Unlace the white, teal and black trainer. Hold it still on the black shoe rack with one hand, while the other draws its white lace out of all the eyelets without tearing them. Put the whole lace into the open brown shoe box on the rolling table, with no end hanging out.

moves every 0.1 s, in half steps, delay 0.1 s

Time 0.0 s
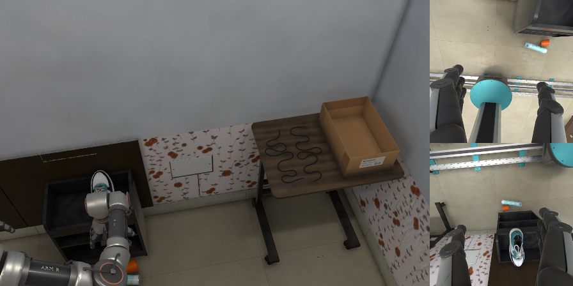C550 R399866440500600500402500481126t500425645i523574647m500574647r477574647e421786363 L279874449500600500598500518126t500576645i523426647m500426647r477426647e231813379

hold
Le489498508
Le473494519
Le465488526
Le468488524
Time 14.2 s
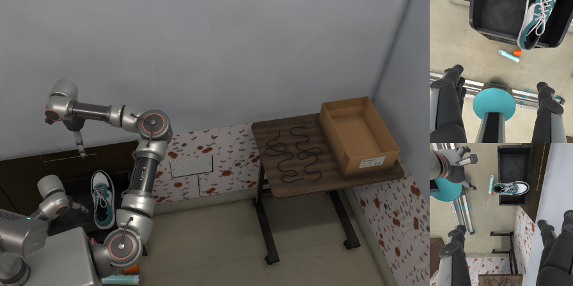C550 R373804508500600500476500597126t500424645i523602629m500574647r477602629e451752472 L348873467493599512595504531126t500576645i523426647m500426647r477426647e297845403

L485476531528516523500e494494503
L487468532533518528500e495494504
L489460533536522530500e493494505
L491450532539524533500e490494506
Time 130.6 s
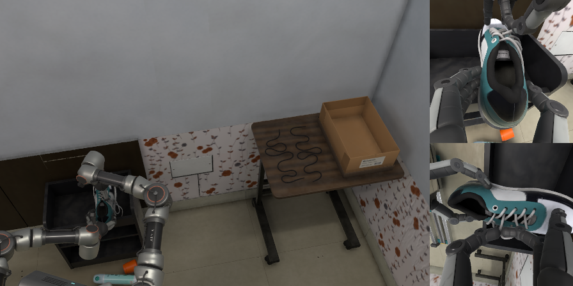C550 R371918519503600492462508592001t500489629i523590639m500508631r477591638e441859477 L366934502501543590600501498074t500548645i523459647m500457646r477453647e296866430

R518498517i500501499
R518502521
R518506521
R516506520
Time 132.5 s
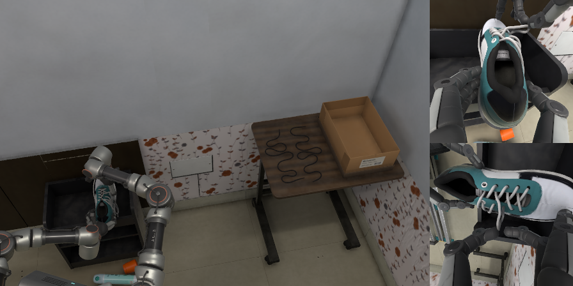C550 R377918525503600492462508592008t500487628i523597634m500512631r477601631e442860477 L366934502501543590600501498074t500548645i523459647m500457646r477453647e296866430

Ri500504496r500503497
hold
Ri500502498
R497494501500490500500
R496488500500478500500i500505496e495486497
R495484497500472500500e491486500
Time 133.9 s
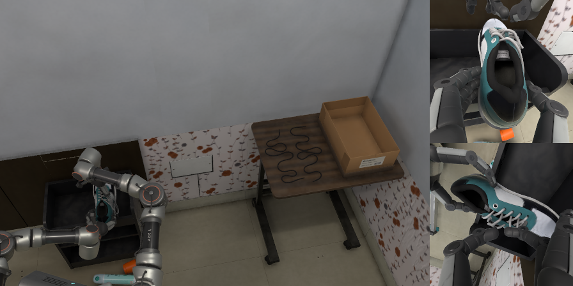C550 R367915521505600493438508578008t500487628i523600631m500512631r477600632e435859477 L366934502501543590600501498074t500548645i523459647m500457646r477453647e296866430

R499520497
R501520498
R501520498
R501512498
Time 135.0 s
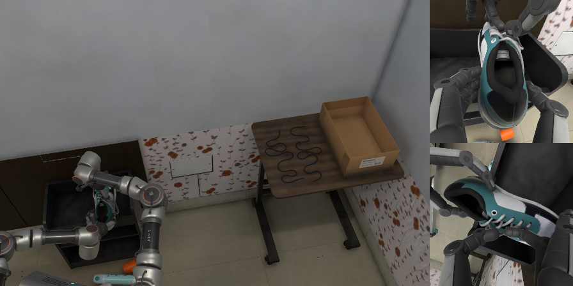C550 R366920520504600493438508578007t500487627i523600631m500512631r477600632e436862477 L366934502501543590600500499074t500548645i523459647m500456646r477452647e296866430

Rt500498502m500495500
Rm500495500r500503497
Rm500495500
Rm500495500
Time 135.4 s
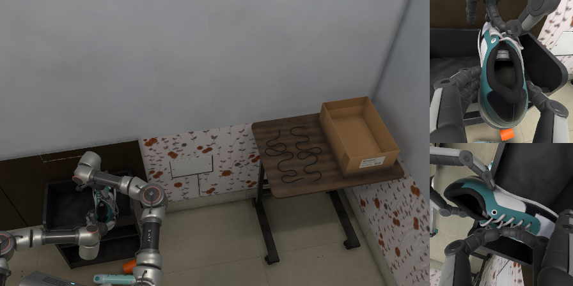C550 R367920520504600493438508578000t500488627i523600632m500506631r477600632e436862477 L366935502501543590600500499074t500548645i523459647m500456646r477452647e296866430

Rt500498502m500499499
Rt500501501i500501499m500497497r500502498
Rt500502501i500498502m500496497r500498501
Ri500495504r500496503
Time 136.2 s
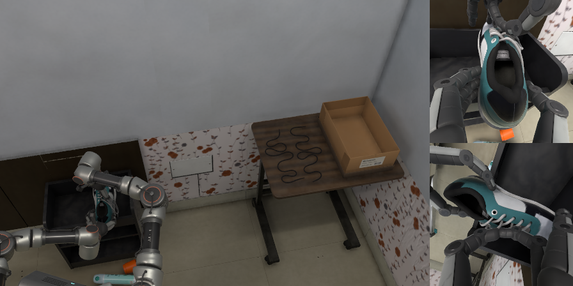C550 R367920520504600494438508578000t500489627i523594637m500502629r477594636e436861477 L366934502501543590600500499074t500548645i523459647m500456646r477452647e296866430

R522490506t500502500m500496498e513488498
R526492510r500495503
R532494513m500495497
R534496517r500496503
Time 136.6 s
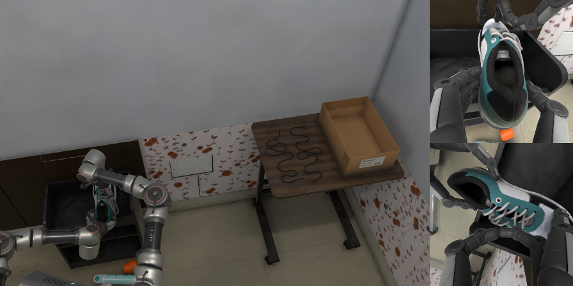C550 R372918522504600493438508578000t500489628i523592638m500502630r477590639e440860477 L366934502501543590600501499074t500548645i523459647m500456646r477452647e296866430

R536494518m500496497r500496502
R536494518i500499501
R536496518t500501500i500501499m500499498r500502499
R532496516i500502498r500502499
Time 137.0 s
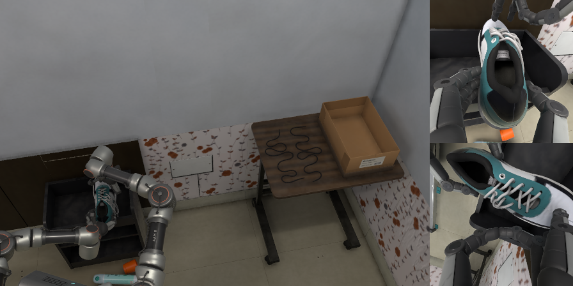C550 R380916526504600493438508578000t500489628i523592638m500502630r477585642e444860476 L366934502501543590600501498074t500548645i523459647m500456646r477452647e296866430

R529496514i500503498r500502498
R520498509i500505496m500498499r500504497
R509500505r500503498
hold
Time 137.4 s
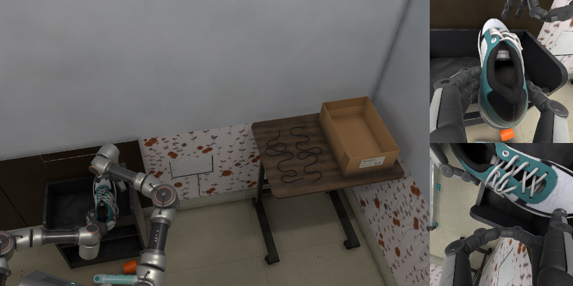C550 R386916528504600493438508578000t500489628i523592638m500504630r477590639e447860476 L366934502501543590600501498074t500548645i523459647m500456646r477452647e296866430

Ri500504497
hold
hold
Ri500504497r500501499
Rt500500501i500504497m500501499r500505497
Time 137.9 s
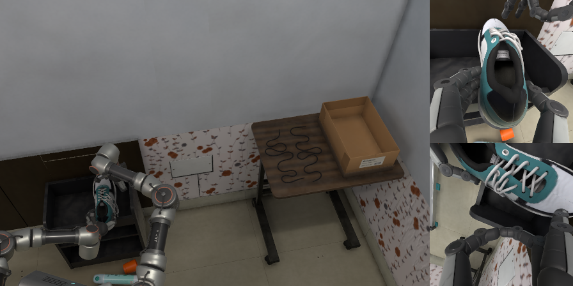C550 R386916528505600493438508578000t500489628i523594637m500504630r477591638e447860476 L366934502501543590600501498074t500548645i523459647m500456646r477452647e296866430

Rt500498501i500504497m500506500r500509493
Ri500504496m500508500r500511492
Ri500504496
Rt500498500
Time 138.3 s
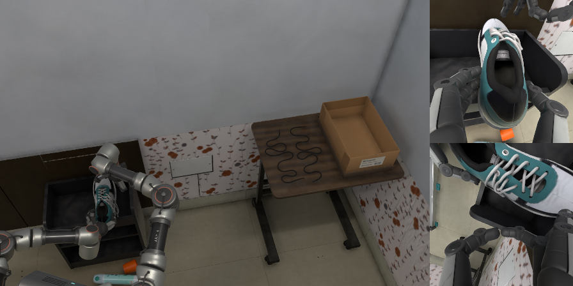C550 R386916528505600493438508578002t500488628i523597634m500508630r477598633e447860476 L366934502501543590600501498074t500548645i523459647m500456646r477452647e296866430

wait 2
Rr500502498
hold
R495500497500502500500
R480498491500508500500
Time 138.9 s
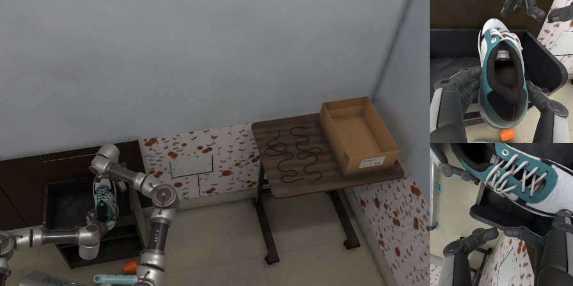C550 R385916528505600493438508578008t500486628i523596635m500512630r477601631e447860476 L366934502501543590600501498074t500548645i523459647m500456646r477452647e296866430

R463496484500514500500e478488502
R448496478500522500500
R445496476498524499500
R453496481498518499500
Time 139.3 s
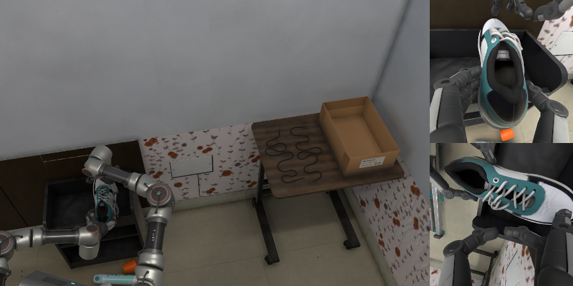C550 R376915524504600493449508586008t500486628i523596635m500512630r477601631e443859476 L366934502501543590600501498074t500548645i523459647m500456646r477452647e296866430

R470498488500512500500
R487498495
R497500498500502500500
hold
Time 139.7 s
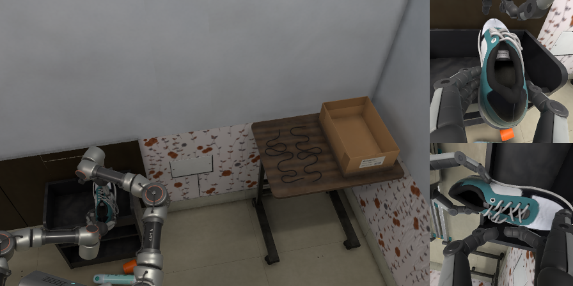C550 R371914522504600492456509589008t500486628i523596635m500512630r477601631e438858477 L366934502501543590600501498074t500548645i523459647m500456646r477452647e296866430

hold
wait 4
R500500500500502500500
R500500500502512501500
R498500499503522499500
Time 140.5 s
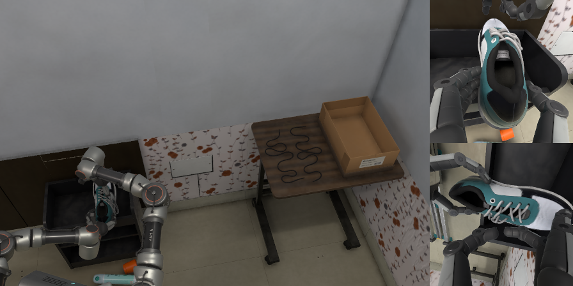C550 R371914522504600492458509590008t500486628i523596635m500512630r477601631e438858477 L366934502501543590600501498074t500548645i523459647m500456646r477452647e296866430

R497500498503528499500
R495500497504532500500
R496500495504534500500e505492498
R496500495503532499500
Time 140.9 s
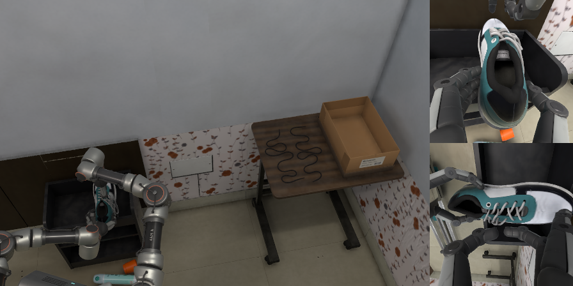C550 R370914521502600495482506598008t500486628i523596635m500512630r477601631e440857476 L366934502501543590600501498074t500548645i523459647m500456646r477452647e296866430

R496500495503532499500
R495500497503532502500
R497500498503532502500
R496502495503530499500e501492498
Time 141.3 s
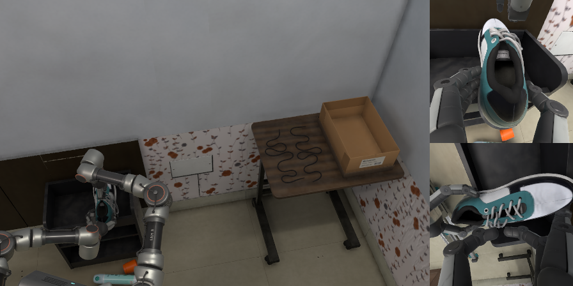C550 R369914521501600496504504600008t500486628i523596635m500512630r477601631e441857476 L366934502501543590600501498074t500548645i523459647m500456646r477452647e296866430

R489506491503524499500
R485512487503516499500
R488518489500508500500
R494520494
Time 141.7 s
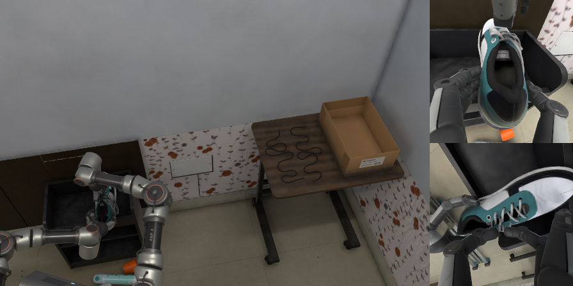C550 R367916518501600498520501598008t500486628i523596635m500512630r477601631e440856476 L366934502501543590600501498074t500548645i523459647m500456646r477452647e296866430

R497520498
R498518499
R500512500
Rt500500501
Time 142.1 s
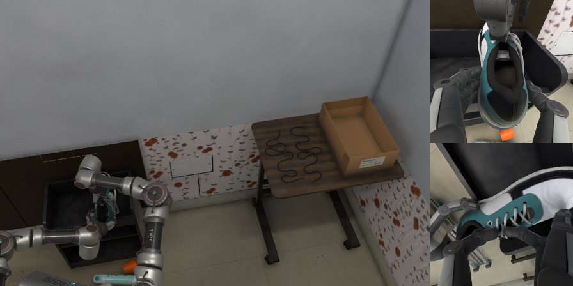C550 R366919518501600498520502598008t500487628i523596635m500512630r477601631e440858476 L366934502501543590600501498074t500548645i523459647m500456646r477452647e296866430

Rt500500502
hold
hold
Rt500499502
Rt500499503
hold
hold
hold
hold
Rt500498503
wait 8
Rt500498502
hold
hold
Rt500497502
Rt500497503
hold
hold
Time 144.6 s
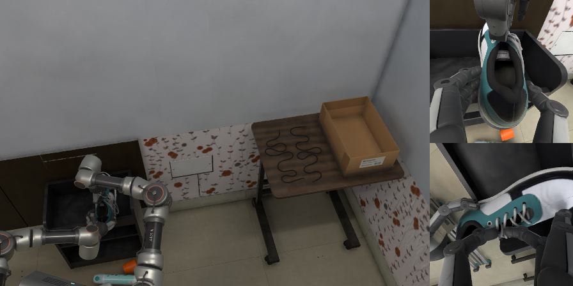C550 R366919518500600498520502598008t500486629i523596635m500512630r477601631e440858476 L366934502501543590600501498074t500548645i523459647m500456646r477452647e296866430

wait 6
Rt500503501i500506494m500496500
Rt500504500m500495500r500501499
Rt500504500m500495500
Rt500504500m500495500
Rm500495500r500502498
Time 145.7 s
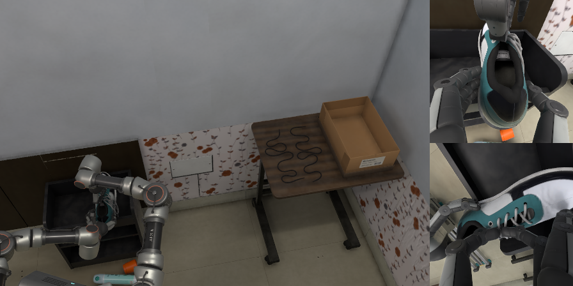C550 R366919518500600498520502598000t500490628i523598633m500506631r477600631e440858476 L366934502501543590600501498074t500548645i523459647m500457646r477452647e296866430

Rt500498501m500495500
Rm500495500
Rt500501500m500498499
Rt500503499i500503497m500496497r500501499
Rt500504498i500499500m500495496r500497502
Rt500504499i500497502r500495504
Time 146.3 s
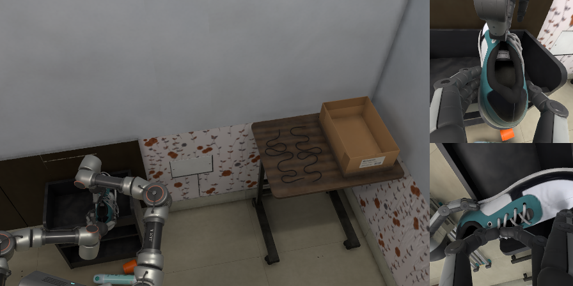C550 R366919518500600498520502598000t500489628i523597634m500505631r477600632e440858476 L366934502501543590600501498074t500548645i523459647m500457646r477452647e296866430

Ri500497502m500495497r500495504
Ri500499501r500497502
Ri500501500
hold
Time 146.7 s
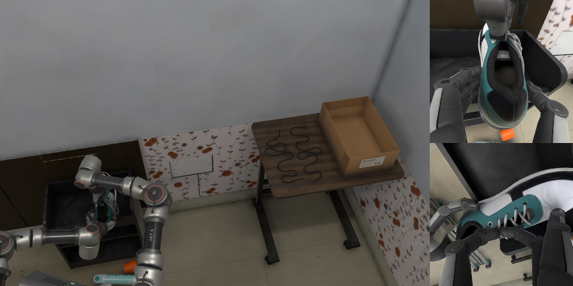C550 R366919518500600498520502598000t500489628i523590639m500505631r477591639e440858476 L366934502501543590600501498074t500548645i523459647m500457646r477452647e296866430

Rr500501499
R506502501i500499501
R515494502i500497502
R522490506i500498502
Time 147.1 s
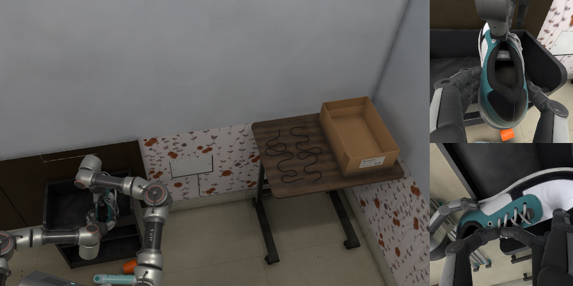C550 R366919518501600498520502598000t500489628i523591638m500505631r477587641e440858476 L366934502501543590600501498074t500548645i523459647m500457646r477452647e296866430

R526490510i500499500
R531492515t500502499i500501499m500496498r500505497
R535492520i500504497r500507495e521492496
R537494521i500507495r500507495
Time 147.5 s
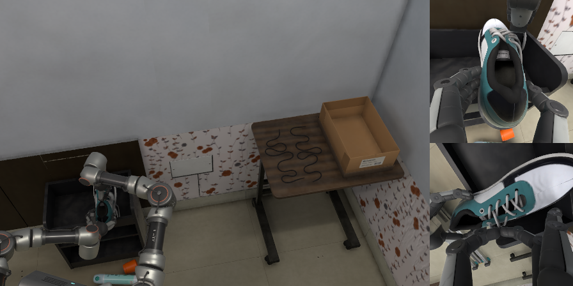C550 R373917520501600498520502598000t500489629i523587641m500505631r477588641e444857476 L366934502501543590600501498074t500548645i523459647m500457646r477452647e296866430

R538496522r500506495
R538498522i500506495r500506496
R538496522i500505496
R535496520
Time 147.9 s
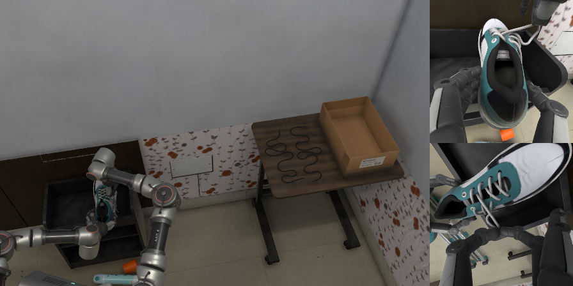C550 R381916525500600498520502598000t500489629i523591639m500505631r477591638e449857475 L366934502501543590600501498074t500548645i523459647m500457646r477452647e296866430

R530496517
R521498512i500505496
Rr500502498
hold
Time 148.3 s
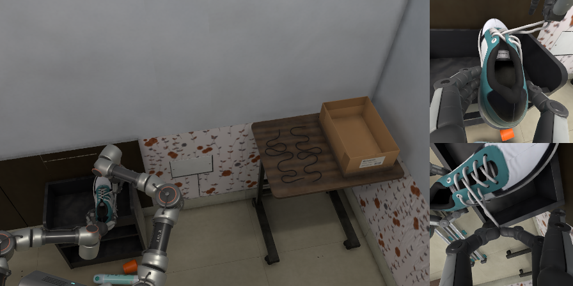C550 R387915528501600498520502598000t500489629i523591638m500505631r477594637e452857474 L366934502501543590600501498074t500548645i523459647m500457646r477452647e296866430

hold
hold
hold
Ri500505496m500497498r500503498
Rt500500499i500507495m500501499r500504497
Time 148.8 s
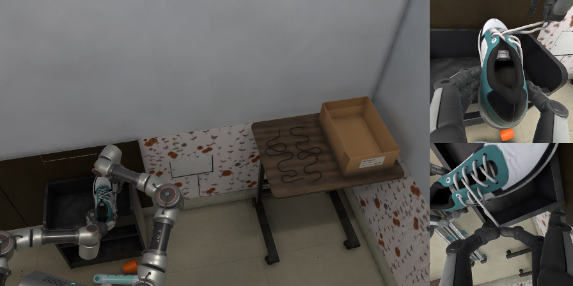C550 R386915528501600498520502598000t500489629i523592638m500505631r477591638e452857474 L366934502501543590600501498074t500548645i523459647m500457646r477452647e296866430

Rt500498500i500506495m500505499r500509493
Rt500497500i500506495m500507499r500507494
Rm500506500
Rr500505495
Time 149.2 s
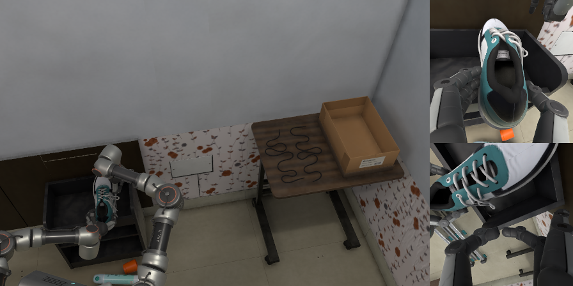C550 R386915528501600498520502598004t500488629i523594636m500510630r477597634e452857475 L366934502501543590600501498074t500548645i523459647m500457646r477452647e296866430

Rr500505496
hold
hold
hold
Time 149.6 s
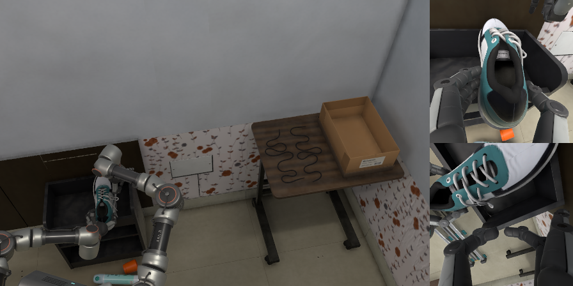C550 R386915528501600498520502598008t500487629i523594636m500512630r477603629e452857475 L366934502501543590600501498074t500548645i523459647m500457646r477452647e296866430

R496500500500494500500
R486500497500484500500
R479500493497476501500
R477500492496472500500
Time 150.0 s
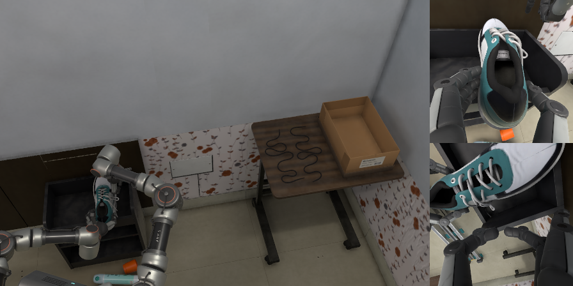C550 R384915527501600497509503600008t500487629i523594636m500512630r477603629e450858475 L366934502501543590600501498074t500548645i523459647m500457646r477452647e296866430

R475498491497470501500e480494503
R475498488497470501500
R476498489496470500500
R475500491496468500500
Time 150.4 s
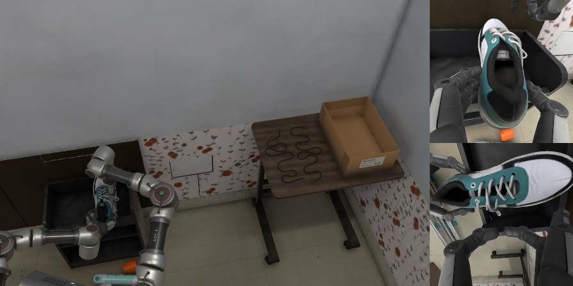C550 R379915525501600495489505599008t500487629i523594636m500512630r477603629e447857475 L366934502501543590600501498074t500548645i523459647m500457646r477452647e296866430

R474500492497468501500
R475500491497470501500
R475500491497472501500
R479500493497474501500
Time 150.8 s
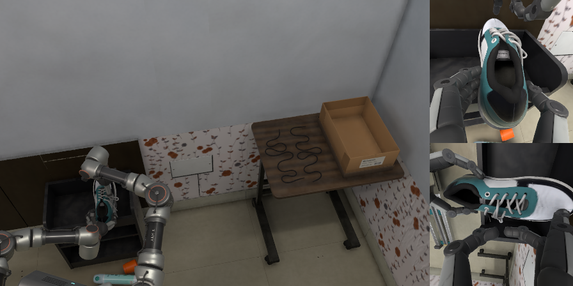C550 R373914523503600493463508593008t500487629i523594636m500512630r477603629e441858476 L366934502501543590600501498074t500548645i523459647m500457646r477452647e296866430

R485500494498482499500
hold
hold
R502500501500500500500
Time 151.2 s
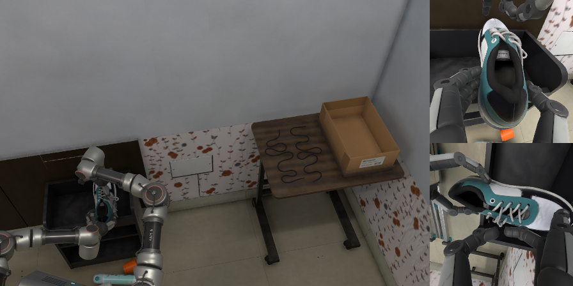C550 R371914522504600492456508589008t500487629i523594636m500512630r477603629e438858477 L366934502501543590600501498074t500548645i523459647m500457646r477452647e296866430

hold
hold
R500500500
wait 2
R497500498502512501500
R493500496503522502500e503492499
R491500495504528500500e507490495
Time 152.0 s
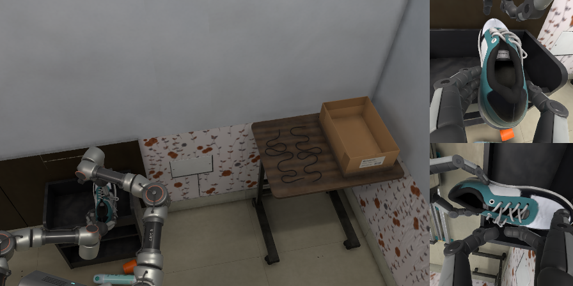C550 R370914522503600493461507592008t500487629i523594636m500512630r477603629e439858477 L366934502501543590600501498074t500548645i523459646m500457646r477452647e296866430

R491502492504530500500e506494497
R487508490503524502500
R483512490503516502500
R486518492502508501500
